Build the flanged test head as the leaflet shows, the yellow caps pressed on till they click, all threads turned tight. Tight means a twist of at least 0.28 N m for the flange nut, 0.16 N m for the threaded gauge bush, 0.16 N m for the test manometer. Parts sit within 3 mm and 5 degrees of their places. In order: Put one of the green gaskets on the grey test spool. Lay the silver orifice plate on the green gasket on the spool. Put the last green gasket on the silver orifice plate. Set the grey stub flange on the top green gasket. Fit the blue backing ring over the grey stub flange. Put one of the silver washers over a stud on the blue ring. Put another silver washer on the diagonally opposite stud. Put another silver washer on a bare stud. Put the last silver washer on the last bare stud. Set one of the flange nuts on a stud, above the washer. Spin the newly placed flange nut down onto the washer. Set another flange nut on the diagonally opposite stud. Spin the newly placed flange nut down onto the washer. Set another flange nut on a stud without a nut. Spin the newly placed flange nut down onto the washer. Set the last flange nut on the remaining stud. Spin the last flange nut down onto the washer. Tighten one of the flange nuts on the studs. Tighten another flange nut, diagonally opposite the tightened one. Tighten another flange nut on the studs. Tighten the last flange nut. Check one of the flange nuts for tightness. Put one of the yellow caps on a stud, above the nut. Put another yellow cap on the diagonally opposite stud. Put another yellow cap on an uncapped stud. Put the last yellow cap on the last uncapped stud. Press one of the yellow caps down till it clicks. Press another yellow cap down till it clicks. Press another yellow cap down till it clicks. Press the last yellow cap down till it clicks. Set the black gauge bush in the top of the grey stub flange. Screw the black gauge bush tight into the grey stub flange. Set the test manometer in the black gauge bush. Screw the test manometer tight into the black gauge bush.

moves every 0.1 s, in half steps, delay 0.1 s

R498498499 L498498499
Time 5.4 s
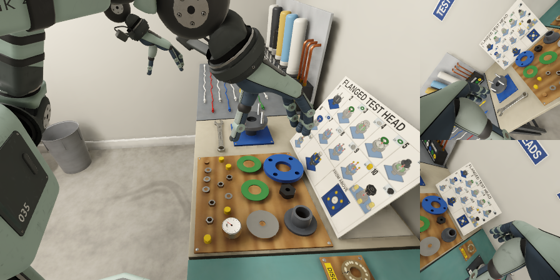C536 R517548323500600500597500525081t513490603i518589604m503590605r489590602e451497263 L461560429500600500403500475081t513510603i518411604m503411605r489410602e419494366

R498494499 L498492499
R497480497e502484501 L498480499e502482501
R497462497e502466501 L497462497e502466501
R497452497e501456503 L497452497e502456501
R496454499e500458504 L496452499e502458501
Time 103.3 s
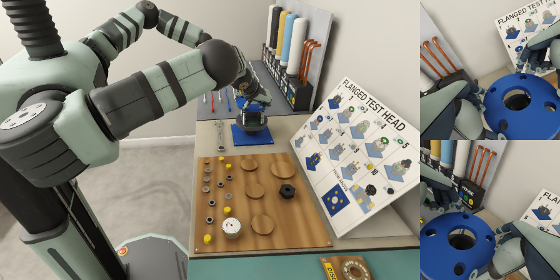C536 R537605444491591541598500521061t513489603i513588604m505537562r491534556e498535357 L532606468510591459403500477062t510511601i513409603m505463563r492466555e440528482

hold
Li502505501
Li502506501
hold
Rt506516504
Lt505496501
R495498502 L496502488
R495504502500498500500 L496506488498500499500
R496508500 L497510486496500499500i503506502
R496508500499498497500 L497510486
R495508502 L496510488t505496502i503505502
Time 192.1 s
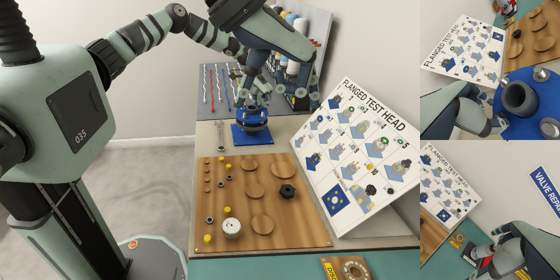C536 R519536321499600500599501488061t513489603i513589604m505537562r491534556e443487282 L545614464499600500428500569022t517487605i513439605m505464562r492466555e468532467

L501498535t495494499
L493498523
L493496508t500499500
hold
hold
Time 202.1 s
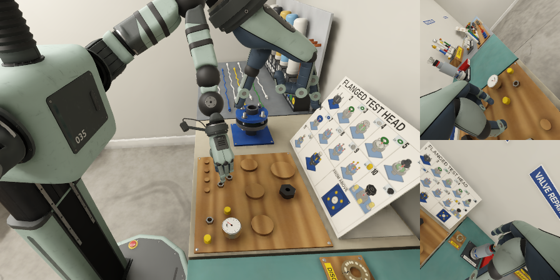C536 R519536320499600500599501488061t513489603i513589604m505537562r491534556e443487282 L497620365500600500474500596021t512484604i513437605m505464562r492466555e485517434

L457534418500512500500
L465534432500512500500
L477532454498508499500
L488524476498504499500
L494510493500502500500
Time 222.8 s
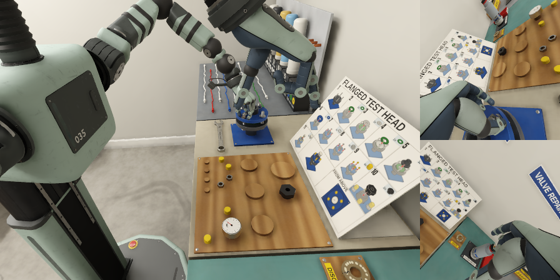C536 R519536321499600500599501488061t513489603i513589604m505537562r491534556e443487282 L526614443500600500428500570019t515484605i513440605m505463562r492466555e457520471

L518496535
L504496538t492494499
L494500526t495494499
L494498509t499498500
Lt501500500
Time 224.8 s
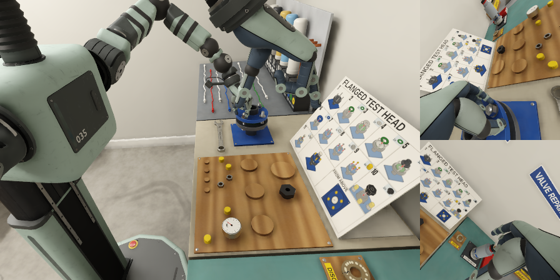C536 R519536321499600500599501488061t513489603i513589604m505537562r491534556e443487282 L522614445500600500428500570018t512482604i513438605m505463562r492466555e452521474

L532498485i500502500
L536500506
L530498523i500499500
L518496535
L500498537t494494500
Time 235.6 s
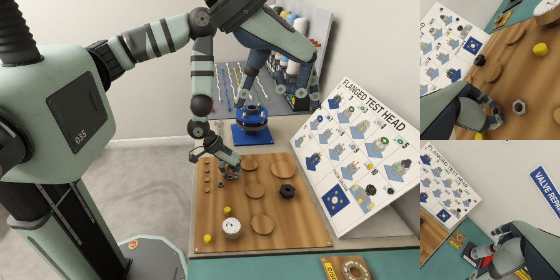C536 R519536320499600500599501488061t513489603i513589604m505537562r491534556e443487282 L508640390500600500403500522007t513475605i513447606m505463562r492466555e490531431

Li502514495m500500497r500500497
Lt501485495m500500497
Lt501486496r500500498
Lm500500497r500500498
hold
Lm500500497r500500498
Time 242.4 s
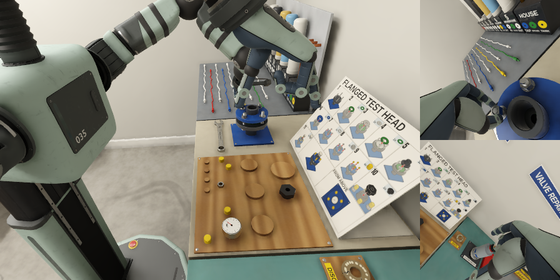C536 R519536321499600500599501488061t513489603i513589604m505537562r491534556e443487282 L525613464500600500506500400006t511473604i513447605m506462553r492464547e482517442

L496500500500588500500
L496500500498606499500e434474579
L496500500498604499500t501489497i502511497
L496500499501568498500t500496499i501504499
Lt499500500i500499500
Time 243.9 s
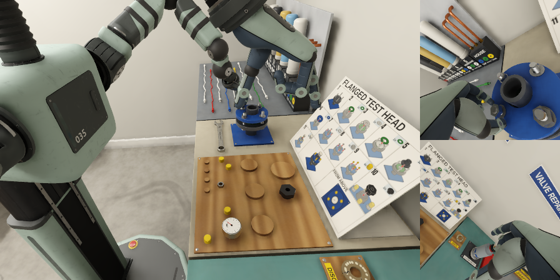C536 R519536321499600500599501488061t513489603i513589604m505537562r491534556e443487282 L525613464500600500431500428019t513482604i513439605m506462558r492467553e466512459

L509496488m500500502
L519496480m500500502
L521496496
L513498520
L493498534
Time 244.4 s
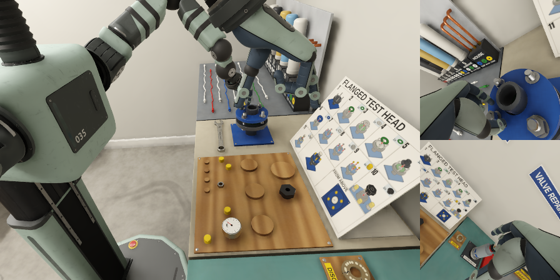C536 R520536320499600500599501488061t513489603i513589604m505537562r491534556e443487282 L529613463500600500431500428018t513482604i513439605m506463562r492467555e468512458

L474498533
L460498520
L455500504t494494500
L469500481t496495500
L484500465t499499500
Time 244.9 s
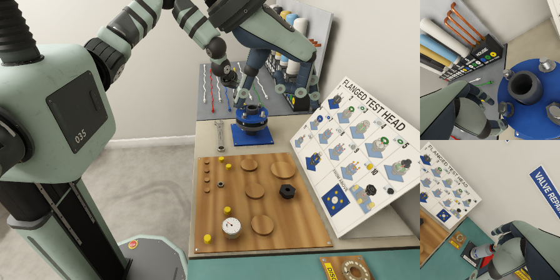C536 R519536321500600500599500488061t513489603i513589604m505537562r491534556e443487282 L521613467501600500431500428019t513482605i513439605m506463562r492467555e463511462

L503498460
L520498465t501501500
L535496477
L539498494i502507499
L528498516
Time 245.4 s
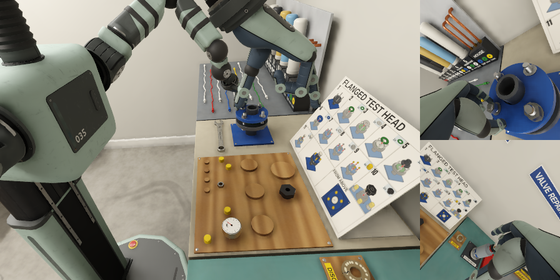C536 R519536321499600500599501488061t513489603i513589604m505537562r491534556e443487282 L526613461500600500431500428019t512482605i512437606m506463562r492467555e469511456

L512498530i500501500
L491498538e481510527
L474498533
L461498521
L455498504t493495499
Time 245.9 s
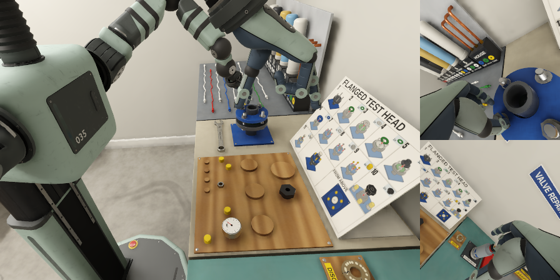C536 R519536320499600500599501488061t513489603i513589604m505537562r491534556e443487282 L526613467500600500431500428023t517487605i513439605m506463562r492467555e464512462

L467498480t496495499
L482500465t499498500
L505498461t501500500
L521498463
L535498477
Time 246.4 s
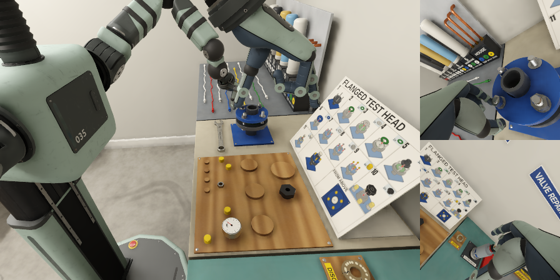C536 R519536321499600500599501489061t513489603i513589604m505537562r491534556e443487282 L521613463500600501431501427020t512482605i511436606m506463562r492467555e466511458

L539498494i502507499
L527498517
L513498533i500501500
L491498538
L474496533
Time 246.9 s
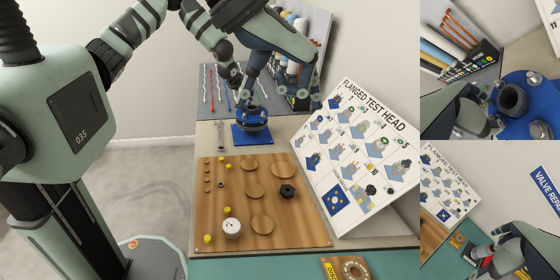C536 R519536320499600500599501488061t513489603i513589604m505537562r491534556e443487282 L529613465500600500431500428019t514483605i513440605m506463562r492467555e467512459

L460498519
L457498506t493495499
L471498497t496495499
Lt499498500
hold
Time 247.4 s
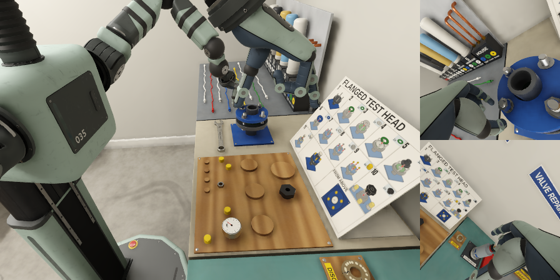C536 R519536321500600500599501488061t513489603i513589604m505537562r491534556e443487282 L521613468501600500431500428018t512482604i513439605m506463562r492467555e462511462

Lt501501500
hold
L496498499
L494498498
hold
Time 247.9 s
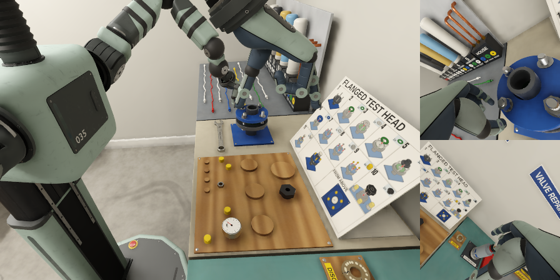C536 R519536321499600500599501488061t513489603i513589604m505537562r491534556e443487282 L521613468500600500431500428018t512482604i513439605m506463562r492467555e462511462

hold
hold
L494498483
L493498465
L505498461
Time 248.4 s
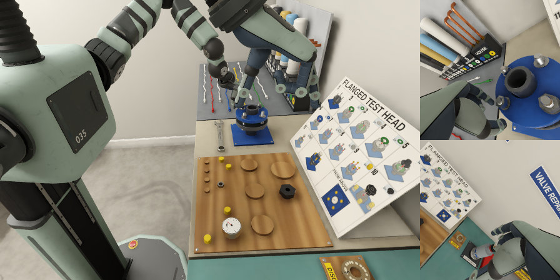C536 R519536321499600500599501488061t513489603i513589604m505537562r491534556e443487282 L521613464500600500431500428019t513482604i513439605m506463562r492467555e464511460

L520498467e529506477
L537498478
L539500494i502508499
L527498517
L510496534i500501500
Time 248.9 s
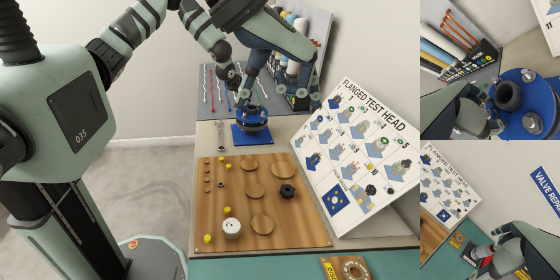C536 R520536320499600500599501488061t513489603i513589604m505537562r491534556e443487282 L528613462500600500431500428018t513482604i513440605m506463562r492467555e469512457

L489498539
L472498532
L461498517t496498500
L459500501t494494500
L470500479t498496500
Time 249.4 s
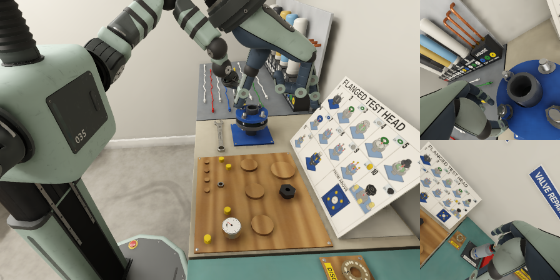C536 R519536321499600500599501488061t513489603i513589604m505537562r491534556e443487282 L522613468500600500431500428019t512483604i513439605m506463562r492467555e463512462

L484498464t500499500
L505498461
L522498466
L535498477
L537498493i502507499
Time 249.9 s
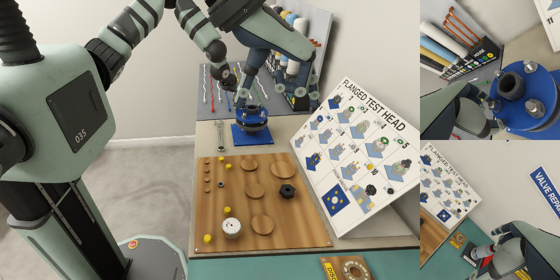C536 R519536321499600500599501488061t513489603i513589604m505537562r491534556e443487282 L525613461500600500431500428020t512482604i512436606m506463562r492467555e468511457

L527498519i501506499
L512498535i500501500
L489498539
L473498530e473504530
L460498519
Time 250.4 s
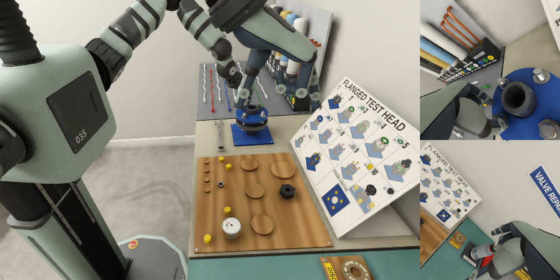C536 R519536320499600500599501488061t513489603i513589604m505537562r491534556e443487282 L527613467500600499431500428022t517486605i513439605m506463562r492467555e465513460

L458498503t494495499
L468498478
L484500464t500499500
L506498459
L522498466
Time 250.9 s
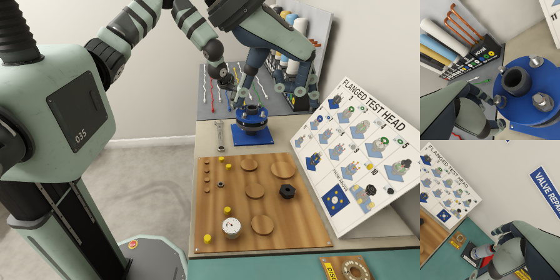C536 R519536321499600500599501488061t513489603i513589604m505537562r491534556e443487282 L521614463500600501431501428019t512482604i511437606m506463562r492467555e465511460

L537498478
L539498494i502507499
L526498517i501505499
L510498534i500501500
L489498539
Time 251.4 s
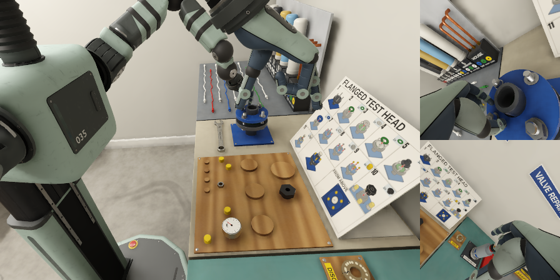C536 R520536320499600500599501488061t513489603i513589604m505537562r491534556e443487282 L529614464500600500431500428018t513482604i513440605m506463562r492467555e468513458

L472496532
L460498519
L459498501t494495499
L470500479
L484500464t499499500
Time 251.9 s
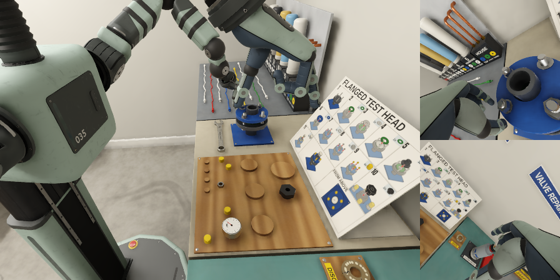C536 R519536321499600500599501488061t513489603i513589604m505537562r491534556e443487282 L521614466501600500431500428018t512482604i512439605m506463562r492467555e463511462

L506498459
L522496466t501500500
L537496478e525510482
L536498495i502507499
L525498519i501505499
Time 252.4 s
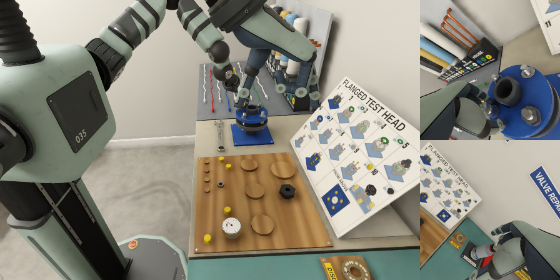C536 R520536320499600500599501488061t513489603i513589604m505537562r491534556e443487282 L528614461500600500431500428018t513482604i513439605m506463562r492467555e469512457

L510498534i500501500
L490498537
L474498533
L460498519t496498500
L457500504t494495500
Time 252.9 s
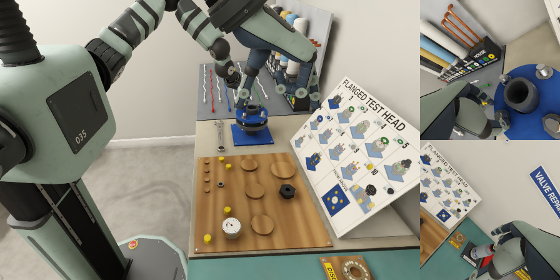C536 R519536320499600500599501488061t513489603i513589604m505537562r491534556e443487282 L524614468500600500431500428021t514485605i512439605m506463562r492467555e464513462

L474498496
L489498496t500499500
hold
hold
L499498497
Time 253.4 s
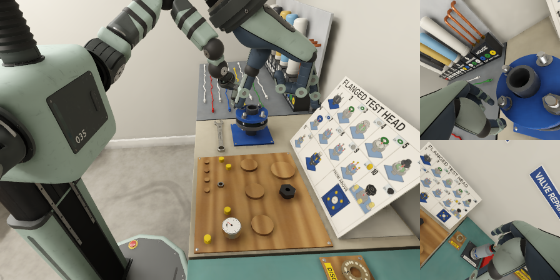C536 R520536321499600500599501488061t513489603i513589604m505537562r491534556e443487282 L521614467500600500431500428018t512482605i512439605m506463562r492467555e462512463

hold
L496498490
L491498473
L498498462
L514498465
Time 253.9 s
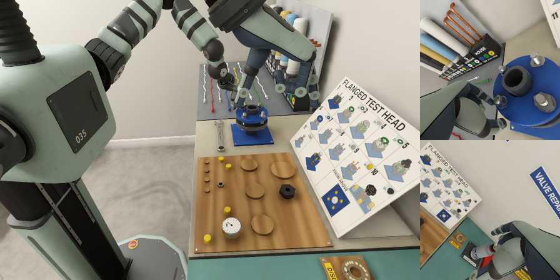C536 R519536321499600500599501488061t513489603i513589604m505537562r491534556e443487282 L521614463500600500431500428018t512482605i512438605m506463562r492467555e464511460

L530498473
L541498484498502499500
L532498506i502507499
L519496527i501503500
L500498537i500501500
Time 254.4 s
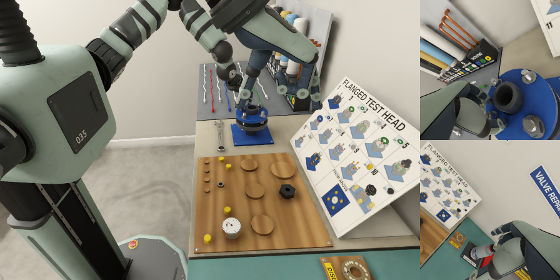C536 R520536320499600500599501488061t513489603i513589604m505537562r491534556e443487282 L529614463500600500431500428017t513482605i513440605m506463562r492467555e469513457

L481498538i500499500
L466498525
L457500511t494497499
L463498490t495495499e487498512
L475498471t499498499
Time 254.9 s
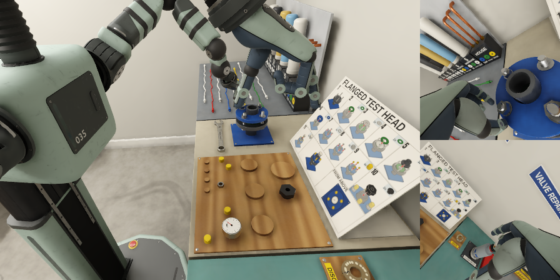C536 R519536321499600500599501488061t513489603i513589604m505537562r491534556e443487282 L521614467500600500431500428018t512482604i513439605m506463562r492467555e463512462

L494498461t500499500
L515498463t501500500
L530498473i500501500
L541498484
L532498506i501507500
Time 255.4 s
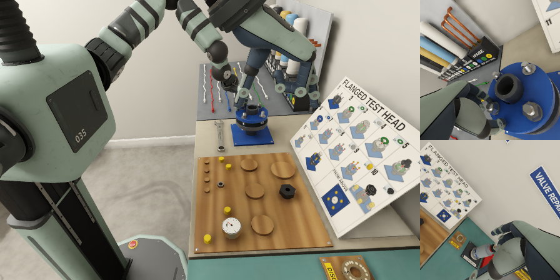C536 R519536321499600500599501488061t513489603i513589604m505537562r491534556e443487282 L526614461500600500431500428018t513481604i512437605m506463562r492467555e468512457

L519496527
L500498537i500501500
L481498536
L466498525i500499500
L456500513t494497500
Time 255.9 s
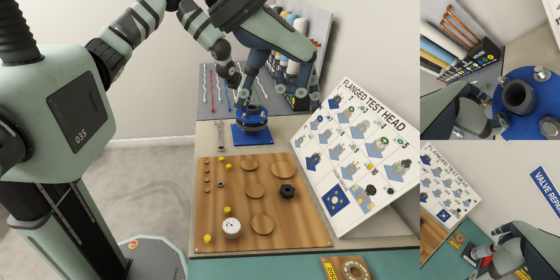C536 R519536320499600500599501488061t513489603i513589604m505537562r491534556e443487282 L526614467500600500431500428022t516486605i513440605m506463562r492467555e465513461

L462500491t495495500
L475500471t499498500
L496498462
L516496461t501500500
L528498473
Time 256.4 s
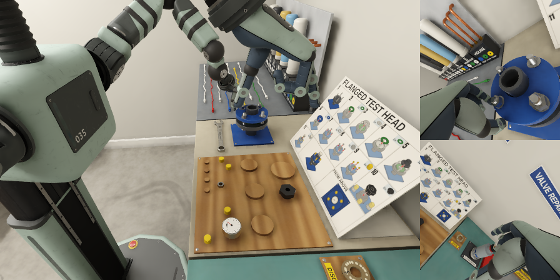C536 R519536321499600500599501489061t513489603i513589604m505537562r491534556e443487282 L521614463500600501431500428020t512481604i511435606m506463562r492467555e466511459

L539498483t500501500
L532498506i501507499
L519496527i500503500
L500498539i500501500e486512525
L481498538
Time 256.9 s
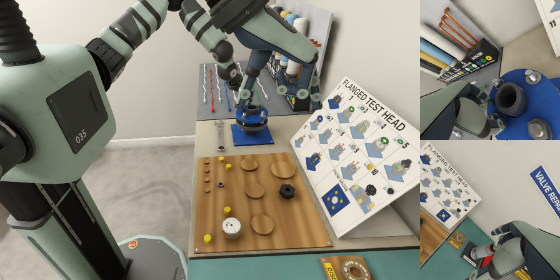C536 R519536320499600500599501488061t513489603i513589604m505537562r491534556e443487282 L529614465500600500430500428019t514483605i513440605m506463562r492467555e468513459

L466498525
L457498511t495496499
L464498488t496494499
L476498469t499498500
L496498462
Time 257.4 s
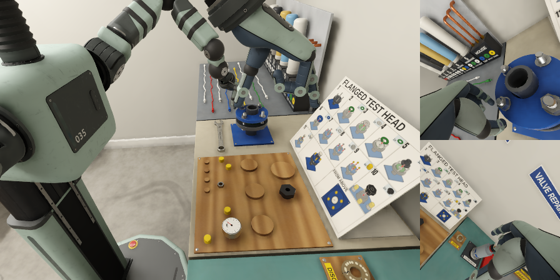C536 R519536321499600500599501488061t513489603i513589604m505537562r491534556e443487282 L520614464501600500431500428017t512481604i513440605m506463562r492467555e463512462

L515498463
L528498473
L539498483
L532498506t501500500i502507499
L521496528i501503500
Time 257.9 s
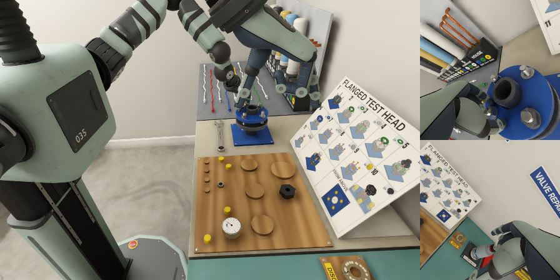C536 R520536320499600500599501488061t513489603i513589604m505537562r491534556e443487282 L528614461500600500431500428018t512482605i513439605m506463562r492467555e469512457

L500498537i500501500
L481498536i499499500
L466498525
L457498511t494497499
L464498499t494495499
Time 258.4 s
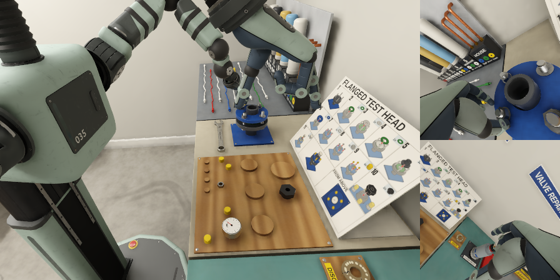C536 R519536321499600500599501488061t513489603i513589604m505537562r491534556e443487282 L523614468500600500431500428019t514483605i512440605m506463562r492467555e464512462

Lt498498500
L494498498
Lt501500500
hold
L496498490
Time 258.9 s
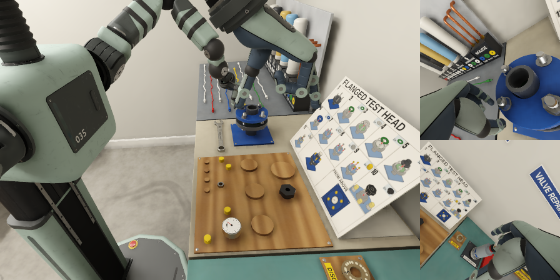C536 R520536321499600500599501488061t513489603i513589604m505537562r491534556e443487282 L521614467500600500431500428018t512481604i512439605m506463562r492467555e463512463

L491498475e509502493
L497498464
L513498462
L529498471
L541498484i502505500
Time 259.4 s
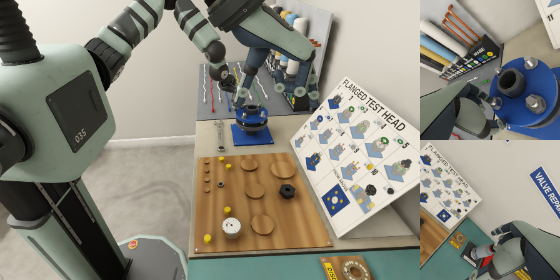C536 R519536321500600500599500489061t513489603i513589604m505537562r491534556e443487282 L524614461500600500431500428021t512482604i511433605m506463562r492467555e467512458

L534498507i502508500
L519496527i501503500
L500498537
L481498538i499499500
L466498525t499500500
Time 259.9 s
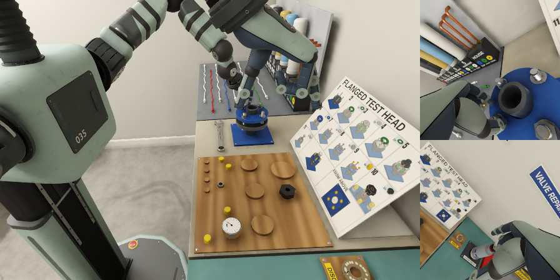C536 R519536321499600500599501488061t513489603i513589604m505537562r491534556e443487282 L528614466501600499430500428021t518485605i513440605m506463562r492467555e466513460

L457498511t494497500
L466498499t495495500
L480498496t498498500
Lt500499500
L499498497t501500500
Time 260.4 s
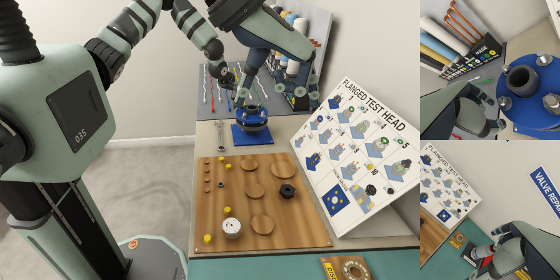C536 R519536321499600500599501488061t513489603i513589604m505537562r491534556e443487282 L521614468500600500431500428018t512482605i512440605m506463562r492467555e462512463

hold
L498488499
L496468499
L493450484500498500500t500502500i500498500
L486440460500492500500
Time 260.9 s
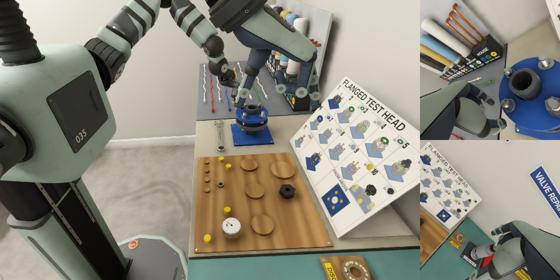C536 R519536321499600500599501488061t513489603i513589604m505537562r491534556e443487282 L521609467500600500431500428018t512482605i512439605m506463562r492467555e460509462

L478452431500488500500
L472478409502486501500e536474437
L470500397502484501500e555486421
L469512395500482500500
L468518392499482502500
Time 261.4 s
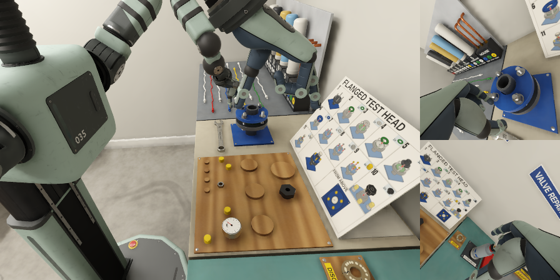C536 R519536321499600500599501488061t513489603i513589604m505537562r491534556e443487282 L515604443501600500441501419021t512484605i512438605m506463562r492467555e470501444

L467522394499484502500
L468526397498484499500
L470528397498484499500
L470530397500484500500
L472534398500482500500
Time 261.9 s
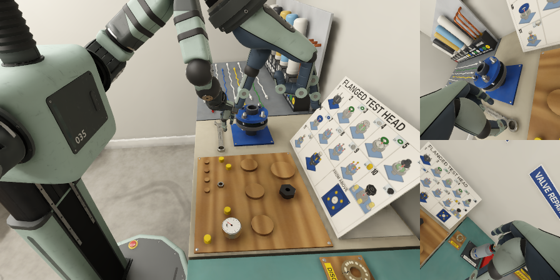C536 R519536320499600500599501488061t513489603i513589604m505537562r491534556e443487282 L507611415500600500453500412021t512484605i512438605m506463562r492467555e482505415

L471538400500482500500e523546406
L470540402500484500500e518550412
L473542407498484499500
L474548414498484499500
L478548431500488500500
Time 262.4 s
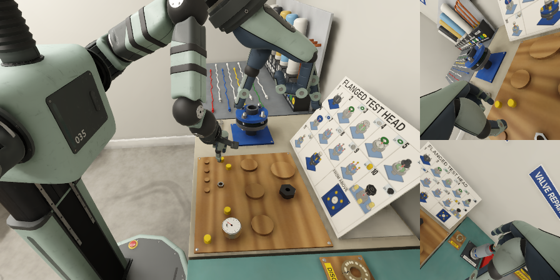C536 R519536320499600500599501488061t513489603i513589604m505537562r491534556e443487282 L500624387500600500469500405021t512484605i512438605m506463562r492467555e486519391

L486540454500492500500
L494526478498494499500
L498512495
hold
hold
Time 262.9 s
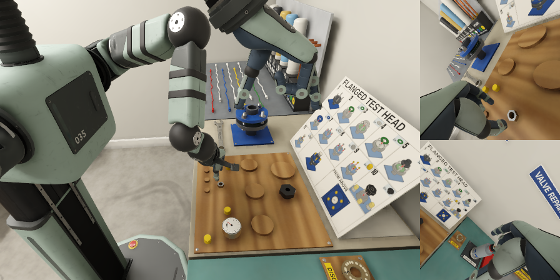C536 R519536320499600500599501488061t513489603i513589604m505537562r491534556e443487282 L499629383500600500473500404021t512484605i512438605m506463562r492467555e486525385

hold
hold
hold
L500500504
hold
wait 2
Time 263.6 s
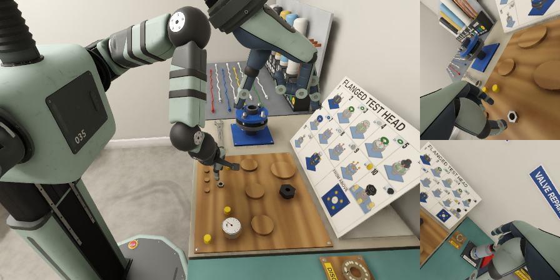C536 R519536320499600500599501488061t513489603i513589604m505537562r491534556e443487282 L499629383500600500472500404021t512484605i512438605m506463562r492466555e486525385

L498504499500494500500
L498508499500486500500
L499514497500478500500
L501520496500472500500
L500522496500470500500
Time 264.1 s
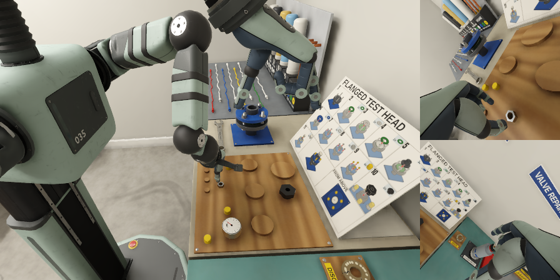C536 R519536320499600500599501488061t513489603i513589604m505537562r491534556e443487282 L499631383500600500484500401021t512484605i512438605m506463562r492467555e487529384

L499518497500474500500
L498520499500484500500
L498522499500492500500
L500524500
L498524499
